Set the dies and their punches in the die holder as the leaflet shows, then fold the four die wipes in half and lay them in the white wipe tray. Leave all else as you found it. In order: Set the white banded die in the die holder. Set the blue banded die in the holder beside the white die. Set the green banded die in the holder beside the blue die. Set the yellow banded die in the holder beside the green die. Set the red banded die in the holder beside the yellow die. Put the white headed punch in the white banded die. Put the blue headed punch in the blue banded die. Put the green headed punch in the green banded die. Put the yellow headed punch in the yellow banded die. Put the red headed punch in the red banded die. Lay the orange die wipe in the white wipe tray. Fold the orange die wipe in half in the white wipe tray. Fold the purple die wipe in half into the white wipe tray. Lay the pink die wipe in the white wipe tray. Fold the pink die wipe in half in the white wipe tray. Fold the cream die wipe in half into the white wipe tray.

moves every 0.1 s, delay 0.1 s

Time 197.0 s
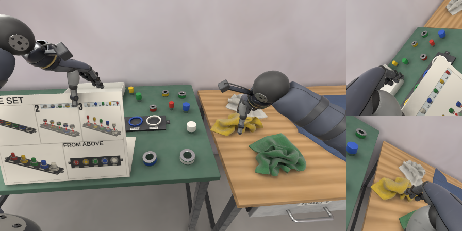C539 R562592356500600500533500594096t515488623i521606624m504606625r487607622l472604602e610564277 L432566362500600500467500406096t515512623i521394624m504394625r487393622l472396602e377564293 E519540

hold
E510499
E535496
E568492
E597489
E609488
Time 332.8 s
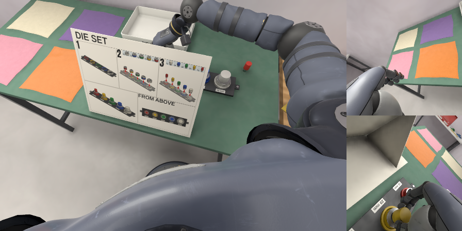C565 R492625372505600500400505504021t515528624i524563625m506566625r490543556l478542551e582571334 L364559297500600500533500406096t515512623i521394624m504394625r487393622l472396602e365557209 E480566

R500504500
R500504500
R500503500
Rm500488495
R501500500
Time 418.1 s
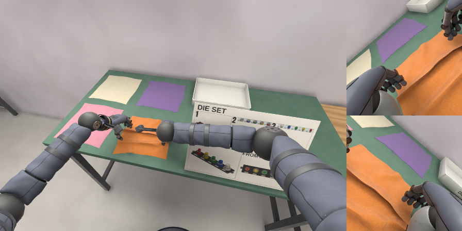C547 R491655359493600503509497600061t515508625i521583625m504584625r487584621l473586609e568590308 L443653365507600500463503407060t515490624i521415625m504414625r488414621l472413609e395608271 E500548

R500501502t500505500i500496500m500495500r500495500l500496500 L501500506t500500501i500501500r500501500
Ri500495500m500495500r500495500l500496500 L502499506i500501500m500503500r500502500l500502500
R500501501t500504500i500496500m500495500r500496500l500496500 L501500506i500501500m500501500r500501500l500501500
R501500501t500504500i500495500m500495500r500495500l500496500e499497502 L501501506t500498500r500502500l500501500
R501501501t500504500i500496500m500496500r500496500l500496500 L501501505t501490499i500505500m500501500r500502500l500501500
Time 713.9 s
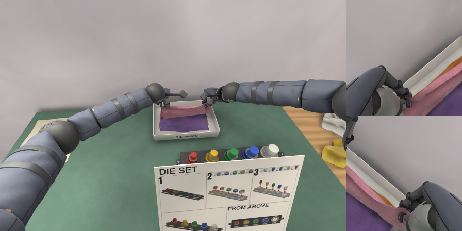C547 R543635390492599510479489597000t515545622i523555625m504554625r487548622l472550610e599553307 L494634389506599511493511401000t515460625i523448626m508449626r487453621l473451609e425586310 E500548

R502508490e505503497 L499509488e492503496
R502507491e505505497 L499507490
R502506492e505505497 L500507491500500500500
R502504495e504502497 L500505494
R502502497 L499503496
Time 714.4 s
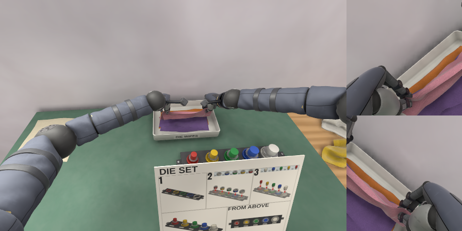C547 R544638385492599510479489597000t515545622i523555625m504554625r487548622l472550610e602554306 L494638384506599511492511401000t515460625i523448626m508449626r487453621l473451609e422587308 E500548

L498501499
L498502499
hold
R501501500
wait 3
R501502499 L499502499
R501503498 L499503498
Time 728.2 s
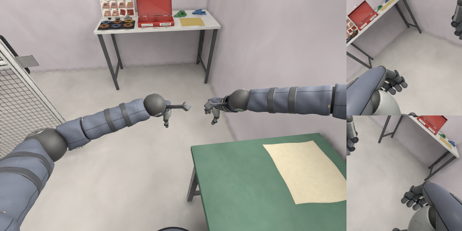C547 R545633370493600499479499598051t515514624i521580625m504580625r487580622l472582610e609548300 L495633366506600500493500400051t515486624i521420625m504420625r487420622l472417609e417588305 E500548

B512500500
B503500497
B500500491
B500500481
B501500472
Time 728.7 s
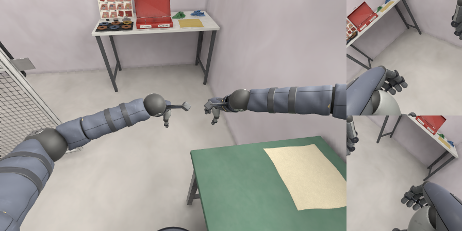C547 R545632370494600500479499598051t515514624i521580625m504580625r487580622l472582610e609548301 L495632367507600500493501400051t515486624i521420625m504420625r487420622l472417609e417588307 E500548

R502501501 L502501502 B501500464
R502501500 B502500457
R502500499500501500500 L501499499 B502500450
R501499499 L501499498 B502500444
B503500438
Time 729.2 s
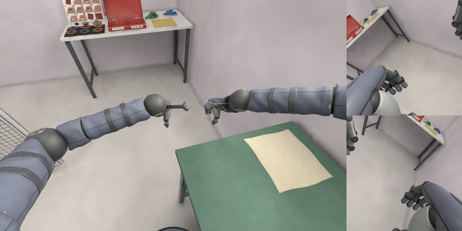C547 R545633370494600499480499598051t515514624i521580625m504580625r487580622l472582610e609548300 L496633367507600500493501400051t515486624i521420625m504420625r487420622l472417609e417588306 E500548

L501500500 B503500433
B503500428
R501500499 B504499424
B504499422
B503499421
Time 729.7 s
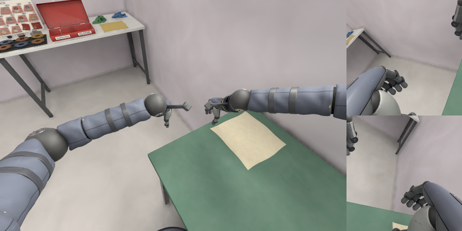C547 R545632370494600499480499598051t515514624i521580625m504580625r487580622l472582610e609548300 L496633367506600500493501400051t515486624i521420625m504420625r487420622l472417609e417588306 E500548

B503499420
L500499499 B504499419
B504499420
B503499423
R500500500 B503499426
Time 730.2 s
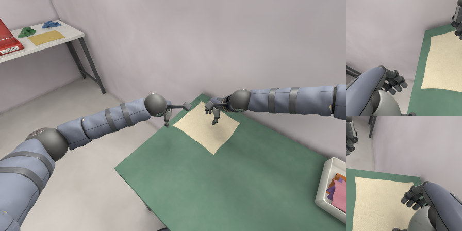C547 R545633370493600499480499598051t515514624i521580625m504580625r487580622l472582610e609548300 L496633366506600500493501400051t515486624i521420625m504420625r487420622l472417609e417588306 E500548

B503499430
B503499435
L499500500 B503499440
B502499446
R499500500 B502499453
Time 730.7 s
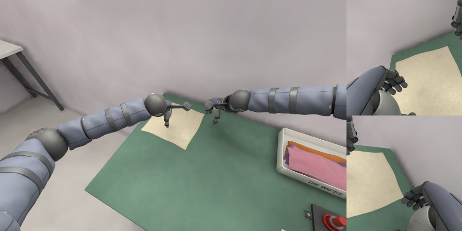C547 R545633370493600499480499598051t515514624i521580625m504580625r487580622l472582610e609548300 L496633367506600500493501400051t515486624i521420625m504420625r487420622l472417609e417588306 E500548

L499500499 B501499461
B501499469
R498499500 L498500499 B501499476
B501499485
R498500501 L498500500 B500499494
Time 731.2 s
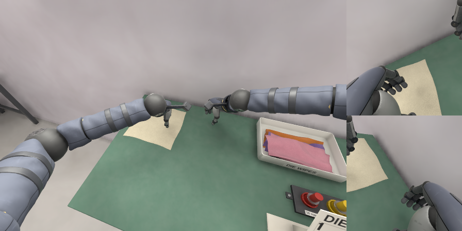C547 R545632370493600500480499598051t515514624i521580625m504580625r487580622l472582610e609548301 L495633367506600500493501400051t515486624i521420625m504420625r487420622l472417609e417588306 E500548

hold
hold
hold
hold
hold
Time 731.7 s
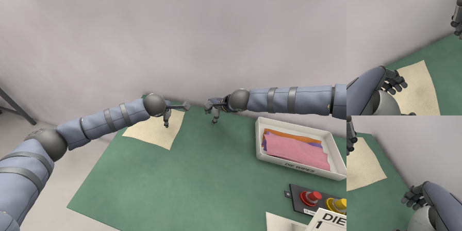C547 R545632370494600500480499598051t515514624i521580625m504580625r487580622l472582610e609548301 L495633367506600500493501400051t515486624i521420625m504420625r487420622l472417609e417588306 E500548

R498500500t500499500i500501500m500501500r500501500l500501500 L498500501t500501500i500499500m500499500r500499500 B500500500
R494500500500501500500t500497500i500503500m500502500r500503500l500503500 L495500502500501500500t500503500i500497500m500497500r500497500l500498500
R489500501500503500500 L490500505500503500500
R485499501500504500500t500496500i500504500m500504500r500504500l501504499 L486499508500504500500t501504500i500497500m500497500r500497500l500497500
R480499501501505500500t500496500i500503500 L481499511501505500500t501504500i500497500m500497500r500497500l501497500
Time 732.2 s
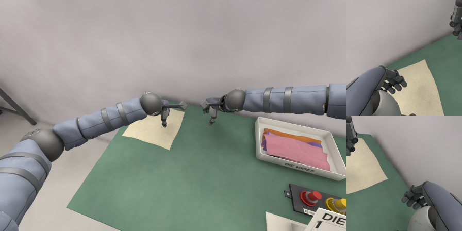C547 R540632370493600500483499599056t515511624i521583625m504582625r487583622l472585610e606549303 L491632369506600500489501401056t515489624i521417625m504417625r487417622l472415609e414587305 E500548

R475500501501506500500i500503500m500504500r500503500l500503500 L477500512501506499500i500497500m500497500r500497500l500497500
R474500502500507500500t501496500i500504500m500504500r501504500l500503500 L475500513500507499500t500504500i500496500m500496500r500496500l500497500
R473500502500507500500l500503500e477502514 L475500513500507500500l500497499
R473500502501506500500t500495500i500505500m500505500r500505500l500504499 L475499514501507500500t500505500i500495500m500495500r500495500l500496499
R474499502501506500500i500503500m500503500l500503499 L475499514501506500500t500503500i500497500m500497500r500497500
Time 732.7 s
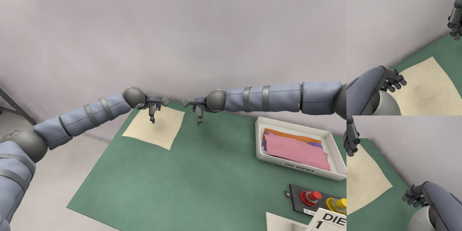C547 R526632372493600502495498600067t515506624i521588625m504588625r488589622l472591609e595551310 L478632376507600500477502403067t515494624i521412625m504412625r487412622l472410609e405584302 E500548

R475500502500507500500t500494500i500505500m500505500r500505500l500504498 L476499513501506500500t500506500i500494500m500494500r500494500l500495498
R474500502500507500500t500497500i500503500 L477500512500507499500t500503500i500497500m500497500r500497500l500498499e489491497
R473500501501506500500t500494500i500505500m500506500r500505500l500504498 L475500513500507499500t500506500i500494500m500494500r500494500l500496498e490490498
R474500501501506500500t500497500m500504500 L475500514501506500500i500497500m500497500r500497500
R474500502500507500500t500494500i500506500m500506500r500506500l499507497e472502508 L476500513501506500500t500506500i500494500m500494500r500494500l500496498
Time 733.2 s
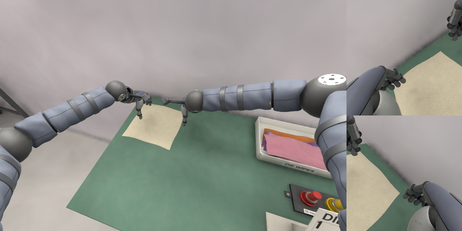C547 R512632373494600503508497600082t515498624i521595625m504595625r487596622l473593608e582554315 L465632384507600500465503406081t515501624i521405625m504405625r487404622l472404606e399580301 E500548

R474499502500507500500i500504500m500503500r500504500 L477500512500507500500i500497500m500497500r500497500l500498500
R479500501501505500500t500496500i500504500m500504500r500504500l499507497 L479500511500506500500t500504500i500496500m500495500r500495500l501498499
R483501501501504500500t500497500i500502500m500503500r500503500 L484500509501504500500t500503500i500497500l500498499
R489499501i500502500 L490499506501503500500l500497499
R494499500500502500500 L495499503
